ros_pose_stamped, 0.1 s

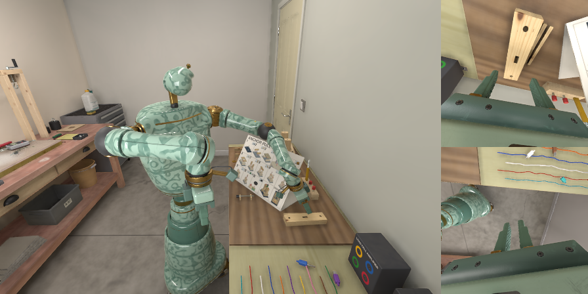R 586 -231 353, 0 0 -100, 91 -41 0, 17. L 625 298 110, 27 35 -90, -78 62 1, 68. Base. Camera 964 -464 765, -71 57 -41, 65 76 -5
right_pose: {position: {x: 0.5862, y: -0.2308, z: 0.3533}, orientation: {x: -0.840, y: -0.543, z: -0.001, w: 0.000}}
right_gripper: {position: 0.0169}
left_pose: {position: {x: 0.6251, y: 0.2984, z: 0.1105}, orientation: {x: -0.423, y: 0.877, z: 0.103, w: 0.203}}
left_gripper: {position: 0.0677}
base: {forward: 0.0000, left: 0.0000, turn_left: 0.000}

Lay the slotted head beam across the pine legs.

right_pose: {position: {x: 0.5861, y: -0.2311, z: 0.3531}, orientation: {x: -0.840, y: -0.543, z: -0.001, w: 0.001}}
left_pose: {position: {x: 0.6247, y: 0.2996, z: 0.0748}, orientation: {x: -0.423, y: 0.877, z: 0.098, w: 0.205}}
